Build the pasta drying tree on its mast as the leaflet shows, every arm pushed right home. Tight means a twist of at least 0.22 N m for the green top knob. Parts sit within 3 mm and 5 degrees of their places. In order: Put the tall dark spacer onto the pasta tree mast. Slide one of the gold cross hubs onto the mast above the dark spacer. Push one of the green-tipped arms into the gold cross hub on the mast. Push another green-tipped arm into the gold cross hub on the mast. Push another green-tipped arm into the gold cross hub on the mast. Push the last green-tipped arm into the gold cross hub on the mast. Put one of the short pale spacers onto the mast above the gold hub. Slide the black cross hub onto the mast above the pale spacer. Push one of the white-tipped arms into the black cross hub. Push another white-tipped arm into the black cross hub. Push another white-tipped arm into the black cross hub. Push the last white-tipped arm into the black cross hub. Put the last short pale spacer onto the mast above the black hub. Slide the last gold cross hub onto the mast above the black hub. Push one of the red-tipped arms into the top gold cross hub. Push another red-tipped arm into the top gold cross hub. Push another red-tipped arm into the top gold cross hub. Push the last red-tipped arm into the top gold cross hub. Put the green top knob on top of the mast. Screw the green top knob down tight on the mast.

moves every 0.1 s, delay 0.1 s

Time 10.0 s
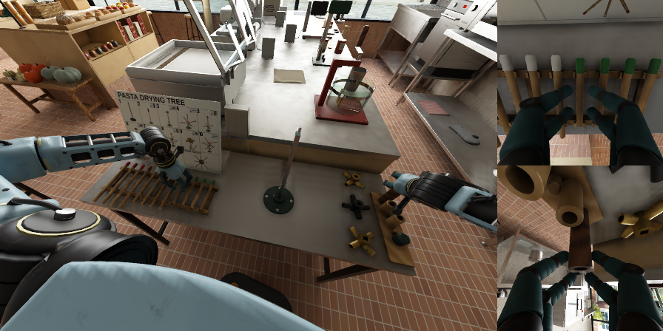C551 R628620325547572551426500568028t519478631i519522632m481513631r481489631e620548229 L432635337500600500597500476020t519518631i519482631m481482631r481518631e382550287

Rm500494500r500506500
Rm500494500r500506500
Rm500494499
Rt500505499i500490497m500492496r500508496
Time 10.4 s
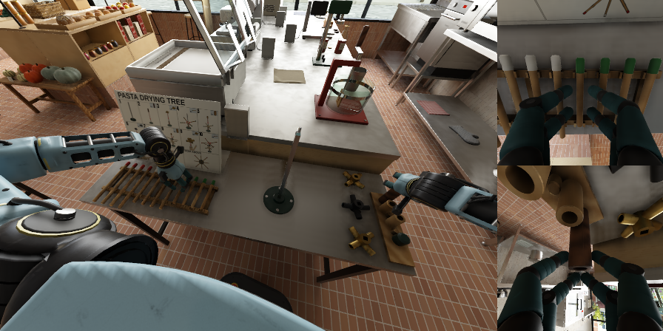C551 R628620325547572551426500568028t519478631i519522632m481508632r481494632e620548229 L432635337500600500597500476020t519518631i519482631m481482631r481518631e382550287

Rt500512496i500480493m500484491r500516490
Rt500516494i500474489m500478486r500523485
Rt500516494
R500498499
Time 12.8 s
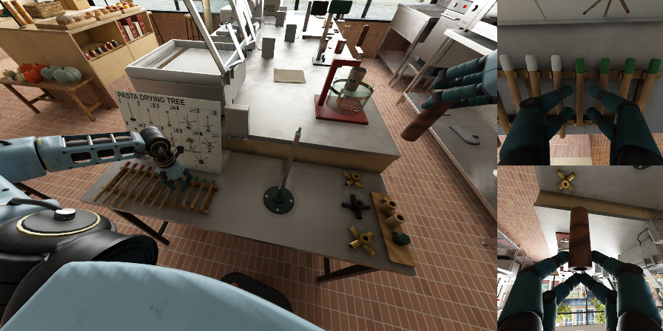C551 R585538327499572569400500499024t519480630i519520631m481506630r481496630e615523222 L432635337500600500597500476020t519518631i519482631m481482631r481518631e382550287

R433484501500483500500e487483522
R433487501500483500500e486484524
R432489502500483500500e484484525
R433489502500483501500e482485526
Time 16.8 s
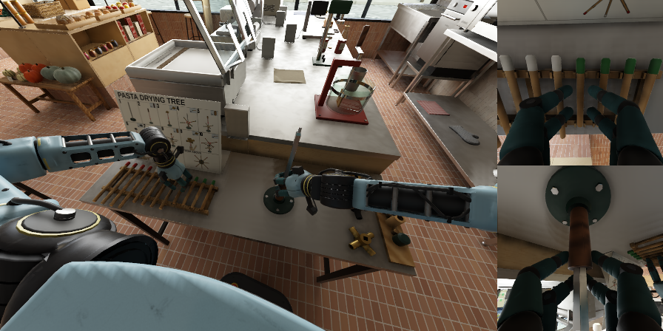C551 R526618329465572560413499451024t519480630i519520631m481506630r481496630e605547259 L432635337500600500597500476020t519518631i519482631m481482631r481518631e382550287

hold
hold
R501500499
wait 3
Rt500512496i500478491m500482490r500519489
R501501499t500505498i500491497m500492496r500508496
Rt500499500i500501500m500501500r500499500
Rt500497500i500503500m500504500r500496500
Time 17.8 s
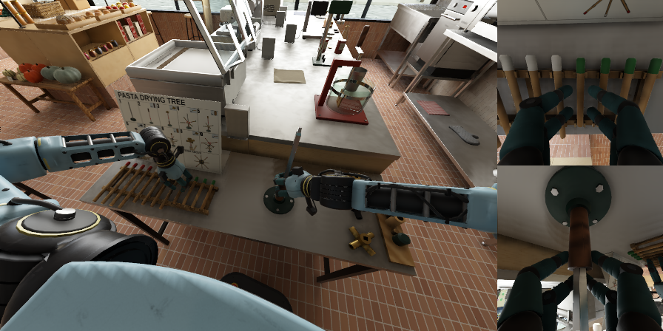C551 R526618329465572560413499451025t518479630i519520631m481507630r481495631e605547259 L432635337500600500597500476020t519518631i519482631m481482631r481518631e382550287

Rt500496500i500505500m500506500r500494500
R501500499t500486500i500513499m500522500r500477500
Rt500488501i500512500r500477501
Rt500495501i500505500m500517500r500482500
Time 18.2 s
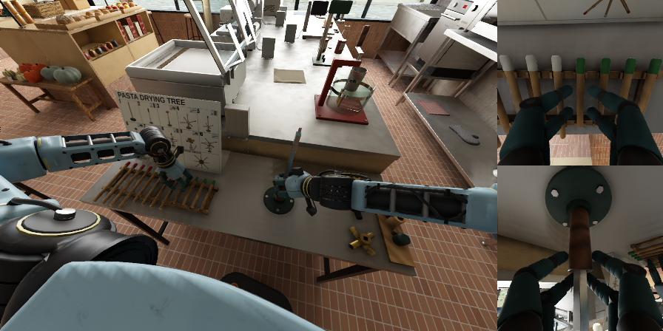C551 R526619329465572560413499451042t518470630i519529631m481519631r481482631e605547259 L432635337500600500597500476020t519518631i519482631m481482631r481518631e382550287

Rt500502500m500508500
R501499498t500503500i500498500
R504498494
R508497487
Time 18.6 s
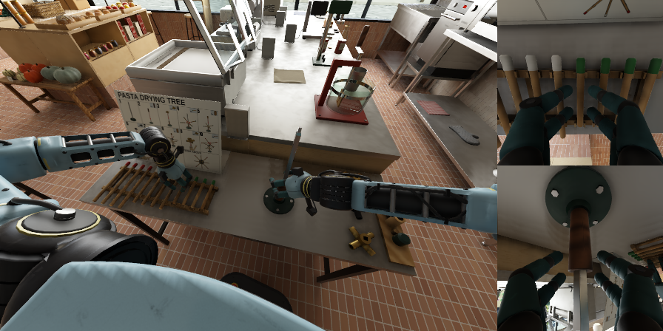C551 R526618329465572560413499451046t518469631i519531631m481530631r481470631e605547259 L432635337500600500597500476020t519518631i519482631m481482631r481518631e382550287

R516495475
R524493465501499500500
R537495461500498500500
R548499462500497500500
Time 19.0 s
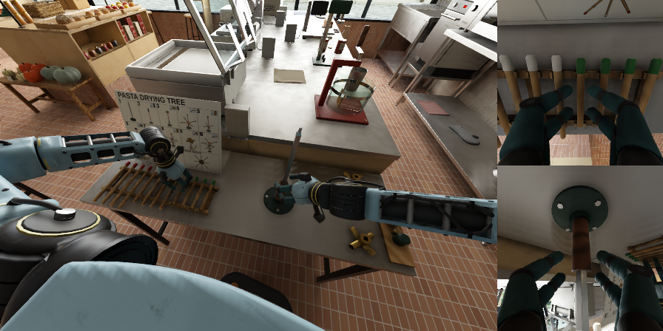C551 R532617320465572560413499451046t518469631i519531631m481530631r481469631e613546247 L432635337500600500597500476020t519518631i519482631m481482631r481518631e382550287

R556502465500496500500e527496434
R559503468500496499500e523502428
R560504469500496499500e517508423
R560504470500496500500e509515422
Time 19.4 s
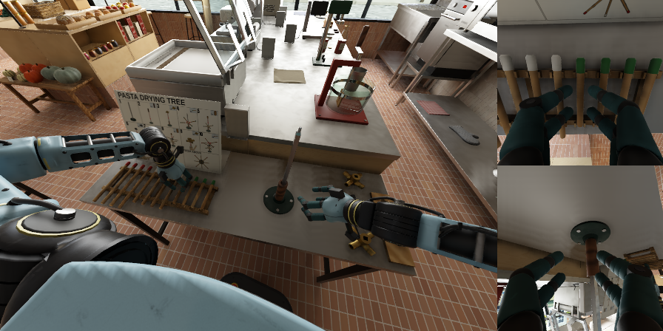C551 R551617308463572559415500447046t518469631i519531631m481530631r481469631e621547223 L432635337500600500597500476020t519518631i519482631m481482631r481518631e382550287

R560505470500495500500e501521423
R561504470500495500500
R560506469500495500500
R557509471500496500500
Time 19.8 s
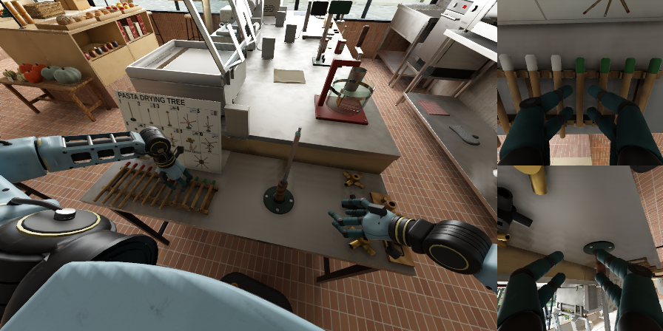C551 R572619298460572557418500443046t518469631i519531631m481531631r481469631e620553197 L432635338500600500597500476020t519518631i519482631m481482631r481518631e382550288

R546519476500497500500
R533529484500497500500
R519531491
R509525496
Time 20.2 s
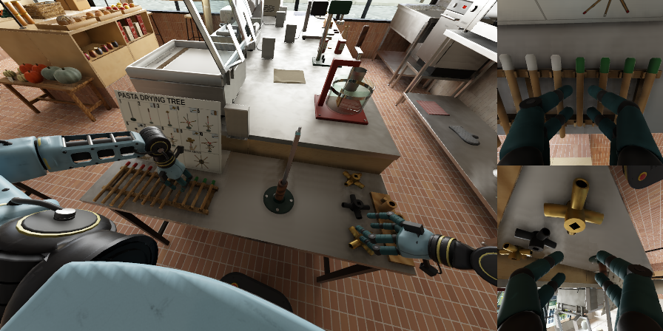C551 R587626290457571555421500439046t518469631i519531631m481531631r481469631e618555191 L432635338500600500597500476020t519518631i519482631m481482631r481518631e382550288

R502514498
R500506498
hold
hold
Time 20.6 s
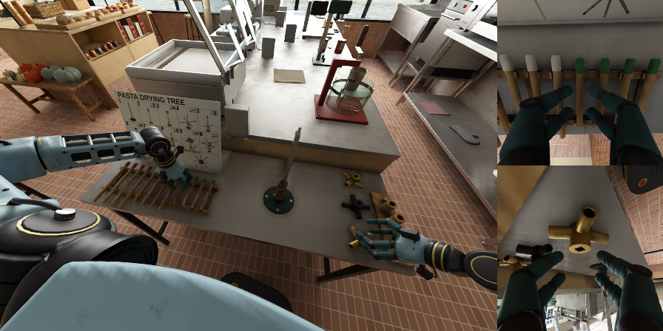C551 R588631289457572555421500439046t518469631i519531631m481531631r481469631e619555192 L432635338500600500597500476020t519518631i519482631m481482631r481518631e382550288

hold
R500503500
R500507500t500505500i500495500m500495500r500505500
R501510499
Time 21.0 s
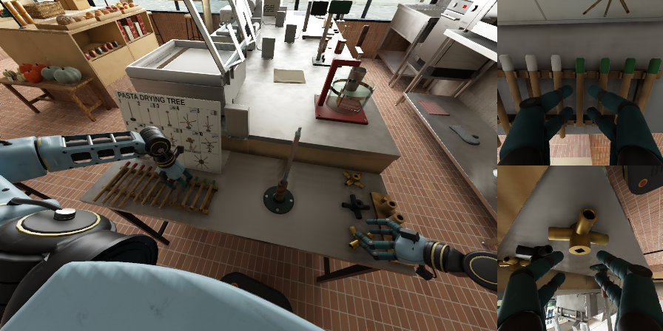C551 R589632289457572555421500439044t518470631i519530631m481530631r481470631e619555193 L432635338500600500597500476020t519518631i519482631m481482631r481518631e382550288

R501509499500501499500t500505500i500495500m500495500r500505500
R500506499t500505500i500495500m500495500r500505500
Rt500505500i500495500m500495500r500505500
Rt500505500i500495500m500495500r500505500
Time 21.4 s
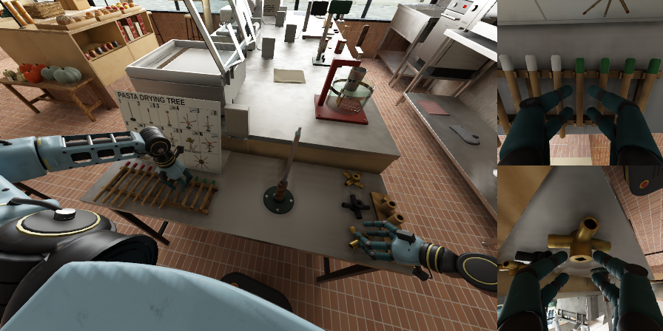C551 R589635290458572555420500440031t518477631i519524631m481524631r481476631e619555194 L432635338500600500597500476020t519518631i519482631m481482631r481518631e382550288

Rt500505500i500495500m500495500r500505500
R500500499t500499500i500500499m500495500r500505500
Rt500499500m500495500r500505500
Rm500495500r500505500
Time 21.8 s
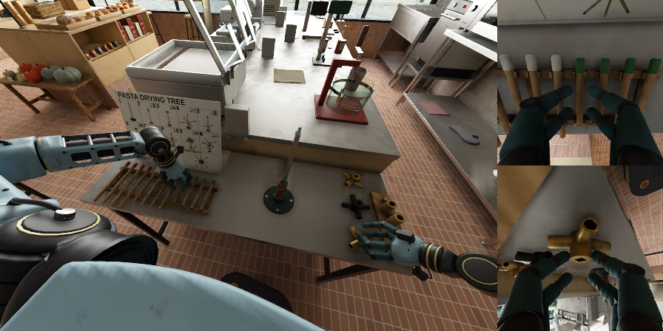C551 R589635289458572555420500440030t518478631i519524631m481518631r481482631e619555194 L432635338500600500597500476020t519518631i519482631m481482631r481518631e382550288

Rm500495500r500505500
Ri500501500m500495500r500505500
Rm500495500r500505500
Rm500495500r500505500
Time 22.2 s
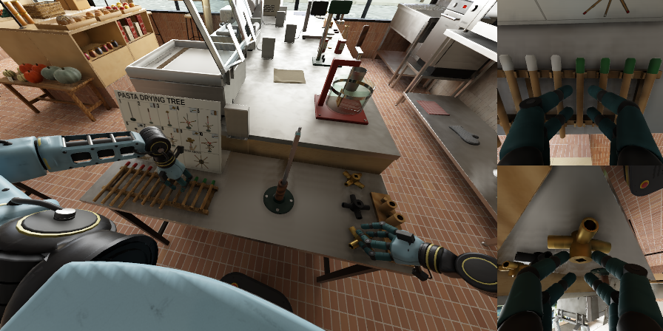C551 R589635289458572555420500440031t518478631i519524630m481513631r481487631e619555194 L432635338500600500597500476020t519518631i519482631m481482631r481518631e382550288

Rm500495500r500505500
Rm500495500r500505500
Ri500501501m500495500r500505500
Rt500501499i500499500m500499499r500501499
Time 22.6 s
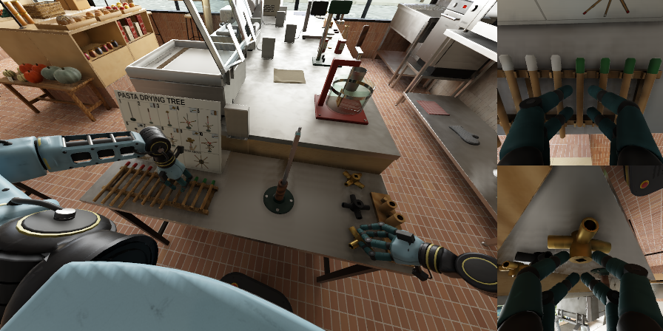C551 R589635289458572555420500440031t518478631i519525631m481507631r481493631e619555194 L432635338500600500597500476020t519518631i519482631m481482631r481518631e382550288

Rt500508498i500490498m500491496r500509496
Rt500505500i500496500m500497500r500503500
R500498499t500501500i500498500m500498499r500502499
R499493499t500505498i500489497m500490495r500511495
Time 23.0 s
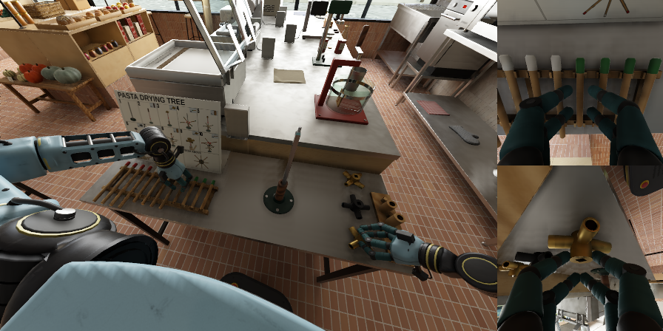C551 R589635289458572555420500440028t518480631i519524631m481507631r481493631e619555194 L432635338500600500597500476020t519518631i519482631m481482631r481518631e382550288

R499486499t500512495i500479492m500481489r500519489
R499473500t500515494i500475490m500478486r500522486
R498461500500499500500m500478487r500523487
R494449503r500522487
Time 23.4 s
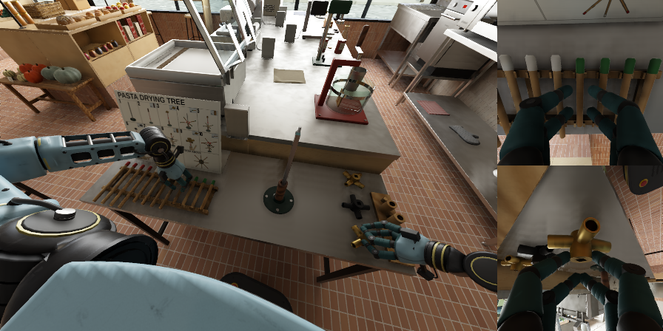C551 R589627290458572555420500440025t518481630i519522631m481505630r481495630e618555190 L432635338500600500597500476020t519518631i519482631m481482631r481518631e382550288

R491442505500498500500
R488438507
R487436507500497501500
R487436507
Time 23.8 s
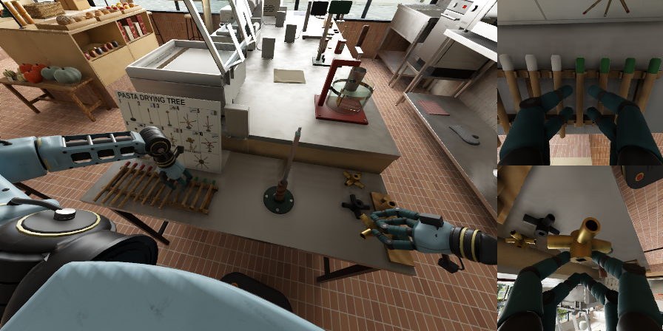C551 R585606292458573554421500438025t518481630i519522631m481505630r481495630e617555187 L432635338500600500597500476020t519518631i519482631m481482631r481518631e382550288

R487435507501497501500
R486435507
R486435507501497500500
R483437509500497500500
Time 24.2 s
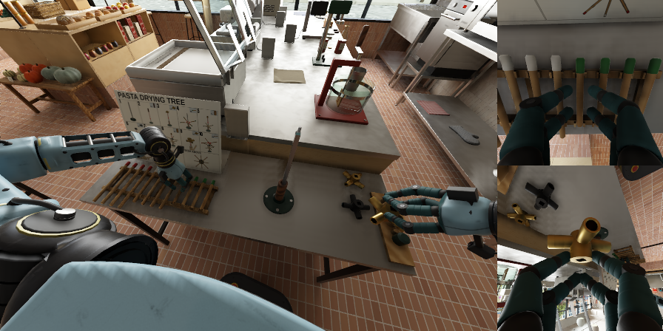C551 R581584294456572554423500436025t518481630i519522631m481505630r481495630e618552190 L432635338500600500597500476020t519518631i519482631m481482631r481518631e382550288

R480439511500497501500
R475442515500497501500
R469445518
R463451521501497500500
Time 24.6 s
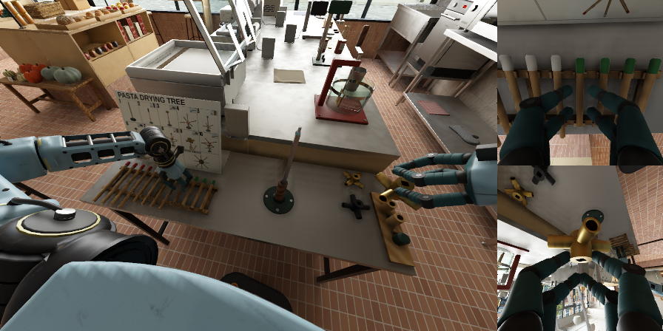C551 R573563299454573552425500434025t518481630i519522631m481505630r481495630e621545201 L432635338500600500597500476020t519518631i519482631m481482631r481518631e382550288

R458457524e499468546
R454464527501497501500e495467547
R450470529e490466549
R448477530501498501500e485469551
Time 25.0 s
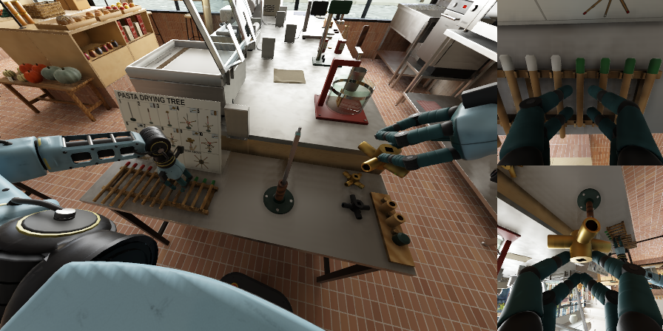C551 R557550309453573550427500432025t518481630i519522631m481505630r481495630e620533218 L432635338500600500597500476020t519518631i519482631m481482631r481518631e382550288

R447482531501498500500e481471551
R446485532501498500500e476473550
R446486532501498501500e472476549
R449488530e470480545
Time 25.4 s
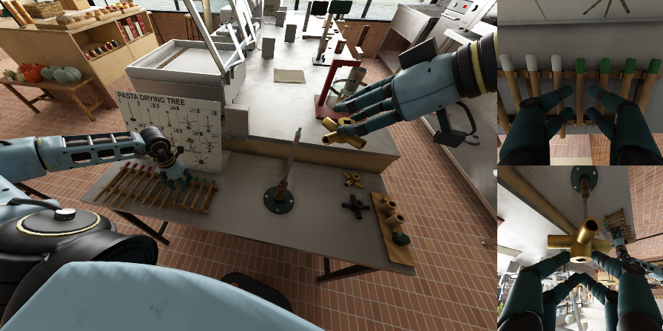C551 R538544321452573549429500430025t518481630i519522631m481505630r481495630e612523236 L432635337500600500597500476020t519518631i519482631m481482631r481518631e382550287

R456491526501499501500e472484537
R470499518
R484506509
R495508502
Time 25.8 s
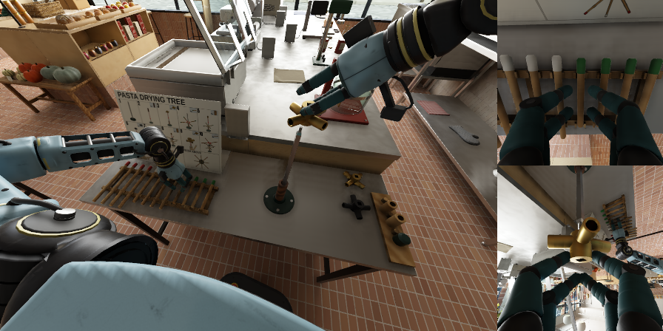C551 R526543328451573548430500429025t518481630i519522631m481505630r481495630e604519246 L432635337500600500597500476020t519518631i519482631m481482631r481518631e382550287

hold
R501501499501499500500
hold
hold
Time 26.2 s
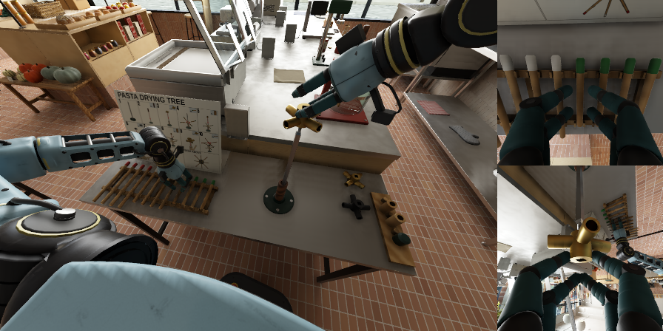C551 R525544329450572548430500428025t518481630i519522631m481505630r481495630e604519247 L432635337500600500597500476020t519518631i519482631m481482631r481518631e382550287

hold
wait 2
R502499498
R502499498
hold
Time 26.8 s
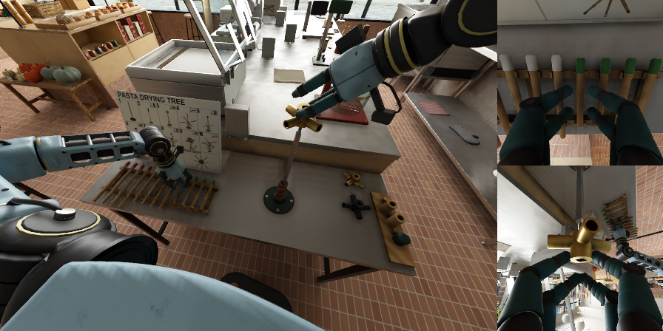C551 R526544329450572548430500428025t518481630i519522631m481505630r481495630e604519247 L432635337500600500597500476020t519518631i519482631m481482631r481518631e382550287

hold
hold
R501501498501500501500
R502503497501499503500
R502505497501499503500
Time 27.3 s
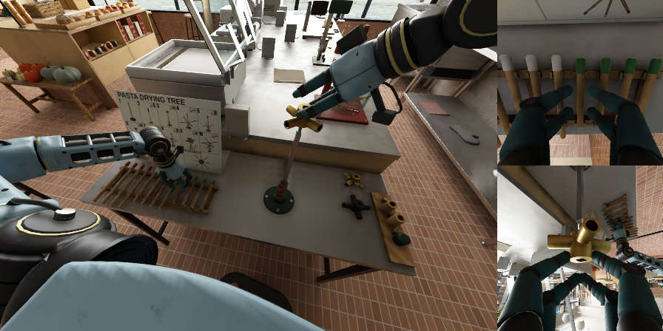C551 R526545329449571549430500428025t518481630i519522631m481505630r481495630e605520246 L432635337500600500597500476020t519518631i519482631m481482631r481518631e382550287

R502505497501499502500
R502506498
R501506498
R500506498
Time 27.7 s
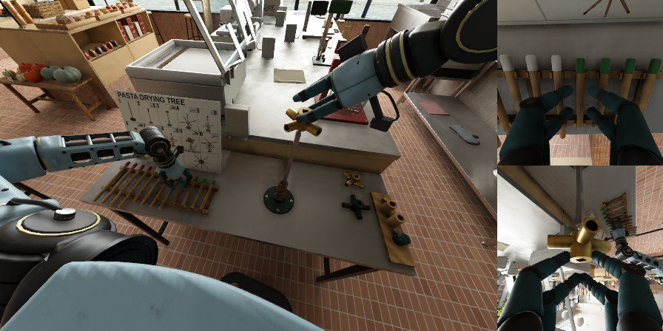C551 R526547328448570549431499428025t518481630i519522631m481505630r481495630e606522246 L432635337500600500597500476020t519518631i519482631m481482631r481518631e382550287

R500506499
R501506499
R501506498
R501506498
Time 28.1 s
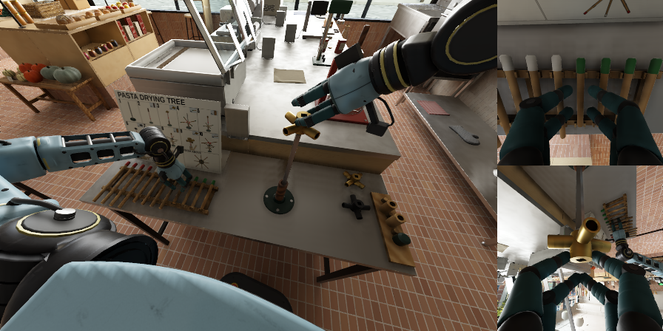C551 R526549328448570549431499428025t518481630i519522631m481505630r481495630e607523246 L432635337500600500597500476020t519518631i519482631m481482631r481518631e382550287

R501506498
R501506498
R501506498
R501505499
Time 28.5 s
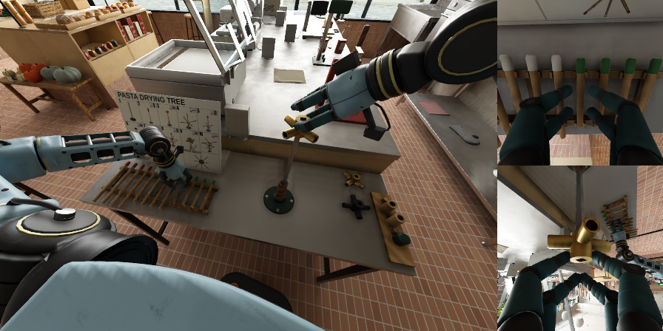C551 R526552328448570549431499427025t518481630i519522631m481505630r481495630e607524246 L432635337500600500597500476020t519518631i519482631m481482631r481518631e382550287

R501503499
hold
hold
hold
R501504498e500499499
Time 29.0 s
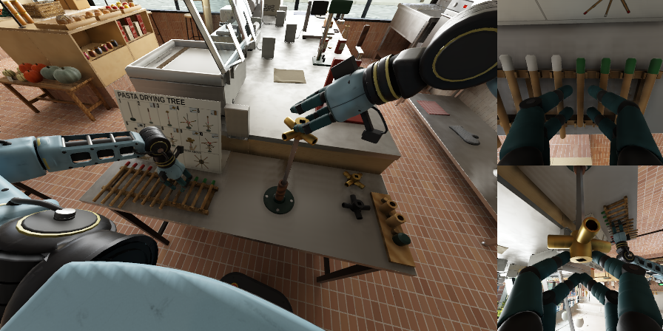C551 R526553328448570549431499428025t518481630i519522631m481505630r481495630e607524246 L432635337500600500597500476020t519518631i519482631m481482631r481518631e382550287

R501512498e501501499
R501525498e503506500
R500537498e504511502
R501547498e505516504
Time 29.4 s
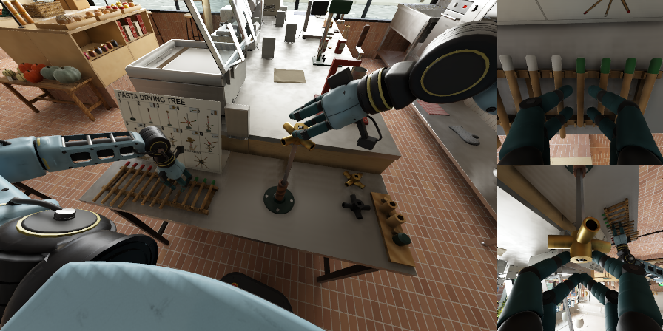C551 R526560329448570549431499428025t518481630i519522631m481505630r481495630e608526246 L432635337500600500597500476020t519518631i519482631m481482631r481518631e382550287

R501554498e504517505
R501557498e503517506
R501558498e501517508
R501558498e501519509
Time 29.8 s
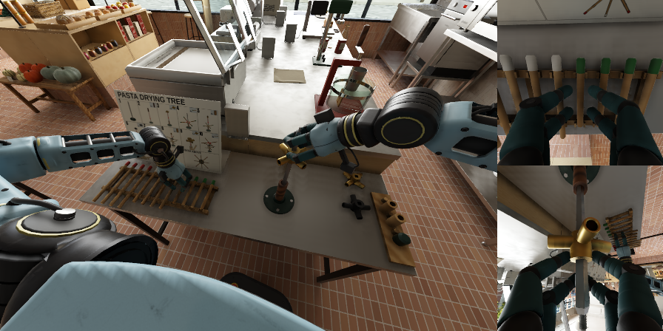C551 R526580328448570549431499428025t518481630i519522631m481505630r481495630e609532248 L432635337500600500597500476020t519518631i519482631m481482631r481518631e382550287

R501556498e499517510
R501552498
R501545498500500500500
R501533498
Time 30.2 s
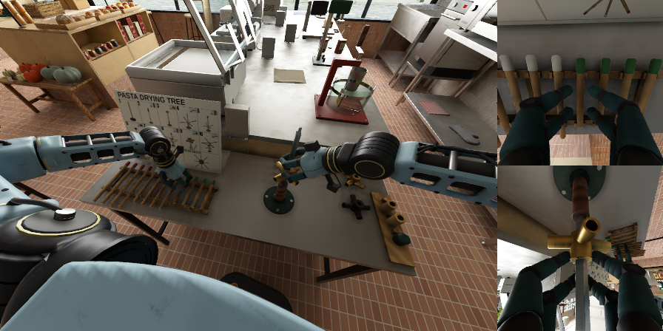C551 R526599328448570549431499427025t518481630i519522631m481505630r481495630e609538252 L432635337500600500597500476020t519518631i519482631m481482631r481518631e382550287

R501521498
R501511498
hold
hold
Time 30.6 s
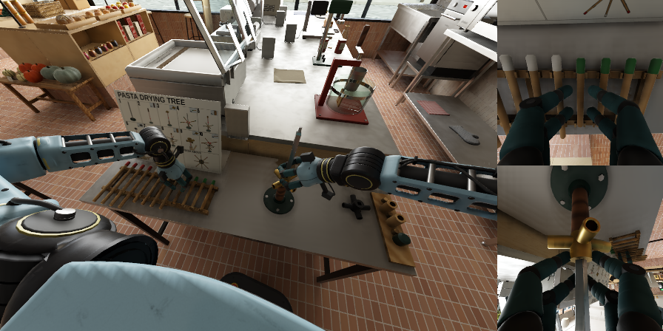C551 R526604328447570549431499427025t518481630i519522631m481505630r481495630e609541253 L432635337500600500597500476020t519518631i519482631m481482631r481518631e382550287

hold
Rt500507498i500487496m500488494r500512494 L500504498
Rt501500500i500501500m500499500r500499500 L500509496t500495500i500505500m500505500r500495500
Rt500498500i500502500m500502500r500498500 L500513496
Rt500496500i500504500m500504500r500496500 L501512497t500495500i500505500m500505500r500495500
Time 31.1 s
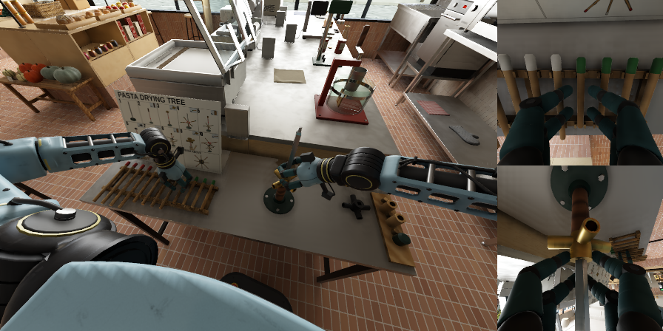C551 R526605328448570549431499427028t518480630i519523631m481506631r481493631e609541253 L432637337500600500597500475016t519516631i519484631m481484631r481516631e382551288

Rt500489500i500510500m500516500r500485500 L501508498t500495500i500505500m500505500r500495500
Rt500486500i500513500m500522500r500478500 Lt500495500i500505500m500505500r500495500
Rt500493500i500508500 L500501499t500499500i500501500m500501500r500499500
Rt500499501i500500501m500512500r500488500 Lt500492496i500513494m500513494r500487494
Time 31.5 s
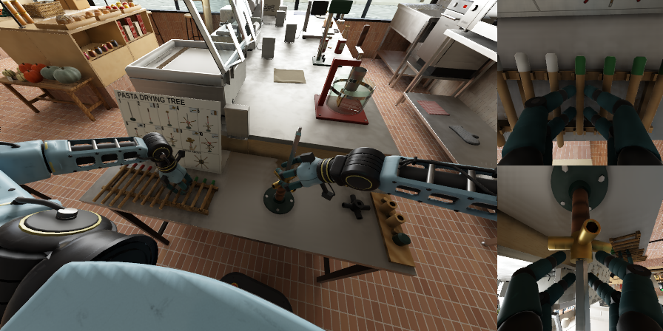C551 R526605328448570549431499427049t518468630i519533631m481522631r481478631e609541253 L432640337500600500597500476008t519512632i519487632m481487632r481512632e382552288

Ri500496500 Lt500484491i500525486m500525486r500476486
L500499499t500478488i500532480m500532480r500468480
R505498494 L500494499t500480489
R511496489 L501485499r500470481
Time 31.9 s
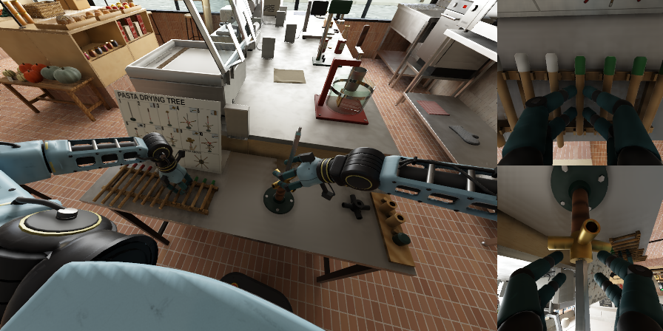C551 R526605328448570549431499427046t518469631i519531631m481530631r481470631e609541252 L432640337500600500597500476005t519510630i519489631m481489631r481510630e382552288

R523494479500501500500m500501500 L507472500500502499500
R535493473500502500500e521498462 L515461501500503498500i500531480
R549495476500507500500e523499453 L528455504500506496500
R559498483500512500500e520503451 L541456507500509495500
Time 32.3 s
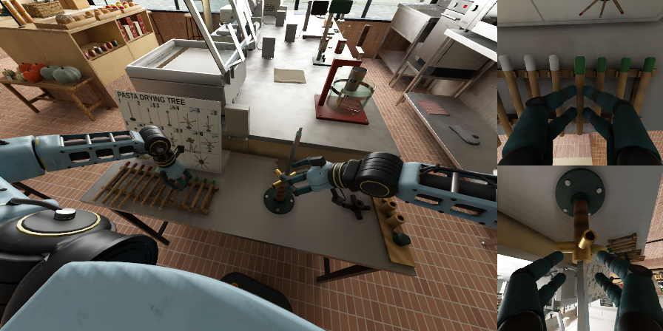C551 R535603321449570550430499429046t518469631i519531631m481530631r481470631e616540240 L435630337502600500596499473005t519510630i519489631m481489631r481510630e382549287

R565501491499516500500e517507451 L552462510499511493500
R567502495499518499500e513508454 L558469512499511493500
R569503496499519499500e510509455 L561474512498511493500
R569503496499520499500 L563477512498511493500
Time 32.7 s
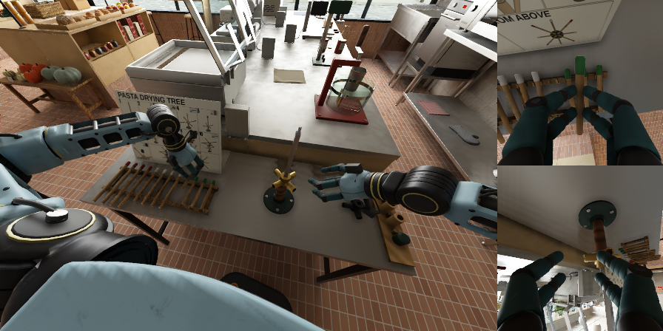C551 R557603319459570558418499443046t518469631i519531631m481530631r481470631e621543223 L452617341509600499592491462005t519510630i519489631m481489631r481510630e388558297

R569503496499520499500 L564478512498511493500
R569503497499520499500 L564478512499511493500
R570505497499520499500 L563478512499511493500
R569507497499520499500 L563478512499511493500
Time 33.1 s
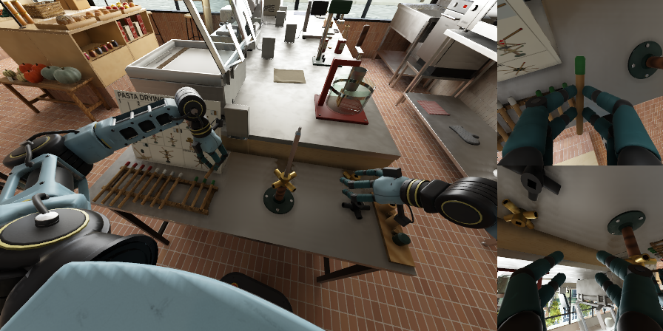C551 R582604318474571566407499464046t518469631i519531631m481530631r481470631e622547210 L475610345516598494585483450005t519510630i519489631m481489631r481510630e403568311

R568511496499520499500 L563478512498511493500
R567515497500520499500 L563479512498511493500
R565521497500520499500 L563480512498511493500
R560526497499519499500 L563482513498511493500
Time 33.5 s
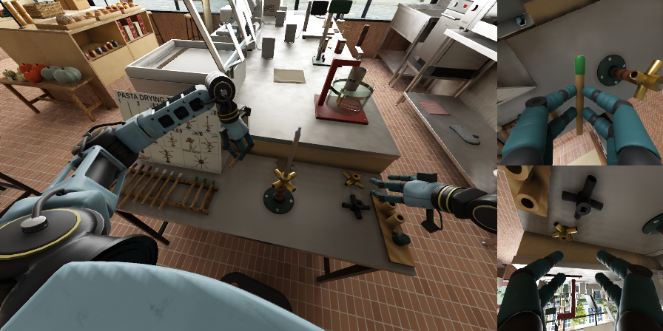C551 R606608317490571569401499487045t518469631i519531631m481530631r481470631e621550205 L497602350523597488576474440005t519510630i519489631m481489631r481510630e423570321

R547533497499515499500 L564487513498511493500
R532538498499510499500 L565491512498511493500
R516535498500506499500 L565496508497511493500
R506527499 L565498503497511494500
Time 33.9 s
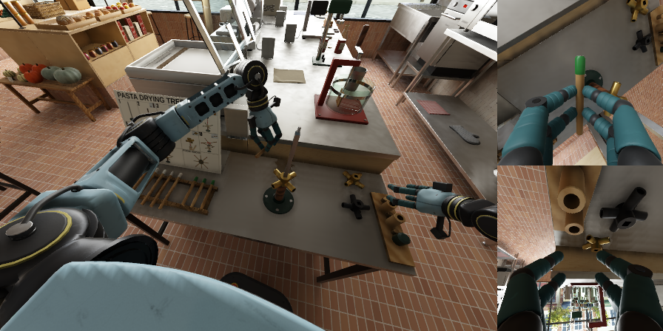C551 R621620316502572569400499503045t518469631i519531631m481530631r481470631e621552207 L520598354528594480564466431005t519510630i519489631m481489631r481510630e446567325

R501515499 L564499493497511494500
R499506499 L562501484497511493500
L557505477497511493500
L548512475498509494500
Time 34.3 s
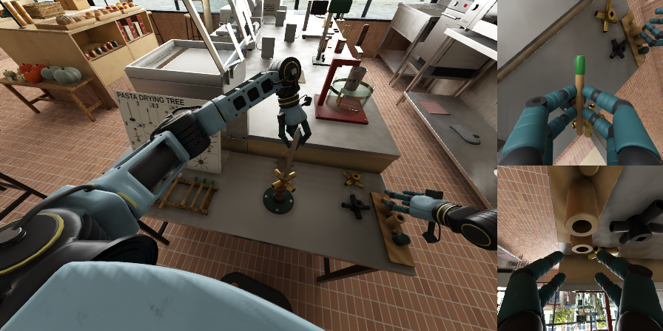C551 R622626316503572569400500505045t518469631i519531631m481530631r481470631e621552208 L543597351531591471551458425005t519510630i519489631m481489631r481510630e467562322

L528522479499506496500
L509529485
L496529492
L493523496500500499500t500482491m500531480r500471482
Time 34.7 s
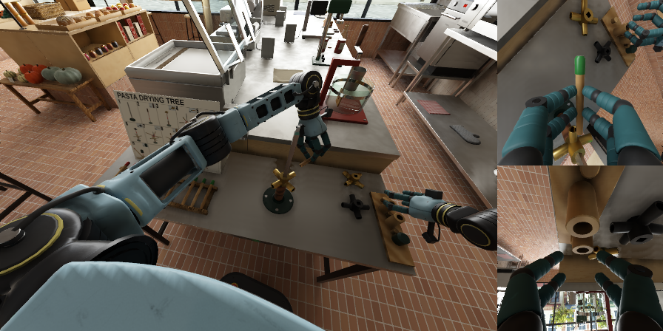C551 R622626316503572569400500505045t518469631i519531631m481530631r481470631e621552209 L553605344532589467544455422005t519510630i519489631m481489631r481510630e471566319

L494513498
L497506498
hold
hold
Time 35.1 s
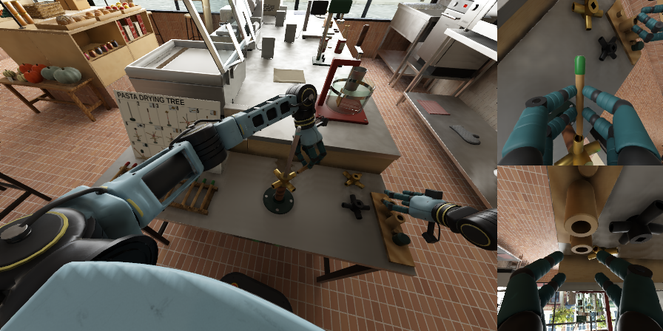C551 R622626316503572569400500505045t518469631i519531631m481530631r481470631e621552208 L552610343532589467544455422005t519510630i519489631m481489631r481510630e470568319

hold
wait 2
R498499500
R496499500 L497499499
hold
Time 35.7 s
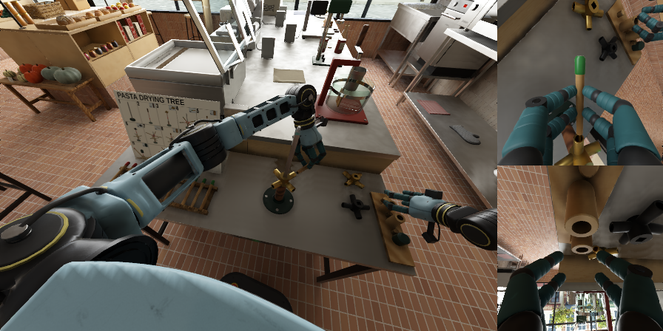C551 R622626316503572569400500505045t518469631i519531631m481530631r481470631e621552209 L552610343532589467544455422005t519510630i519489631m481489631r481510630e470568319

hold
hold
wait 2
L497499499
L495499499500501500500
